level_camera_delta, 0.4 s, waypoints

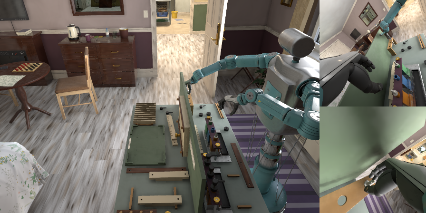R 225 912 1661, 0 100 0, -50 0 87, 26, tips 15 26 125, 21 67 126, 4 67 126. L 379 711 1063, -13 98 16, 63 21 -75, 49, tips 15 -15 124, 21 -79 125, 4 -79 125. Base. Camera 1050, -1 54 84, 100 2 0

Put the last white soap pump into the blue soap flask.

R500500500500500500486t500508500i500494500m500494500 L500500500500500500499t500500500i500500500m500500500 B500500500
